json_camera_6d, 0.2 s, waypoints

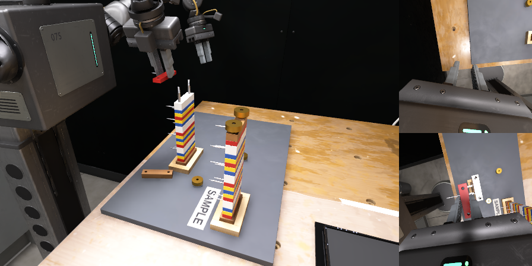R -82 -147 602, 15 65 74, 93 16 -33, 19. L 25 -283 977, 24 92 29, -62 38 -69, 29. Base. Camera 436, -1 -88 -48
{"right": {"position": [-0.082, -0.147, 0.602], "rotation": [0.336, -0.738, 0.585, 0.930, 0.164, -0.328], "gripper": 0.019}, "left": {"position": [0.025, -0.283, 0.977], "rotation": [0.749, 0.014, -0.663, -0.617, 0.382, -0.688], "gripper": 0.029}, "base": [0.000, 0.000, 0.000]}

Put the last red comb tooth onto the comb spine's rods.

{"right": {"position": [-0.084, -0.145, 0.605], "rotation": [0.340, -0.739, 0.582, 0.929, 0.168, -0.329], "gripper": 0.009}, "left": {"position": [0.025, -0.282, 0.975], "rotation": [0.749, 0.015, -0.663, -0.617, 0.382, -0.688], "gripper": 0.029}, "base": [0.000, 0.000, 0.001]}
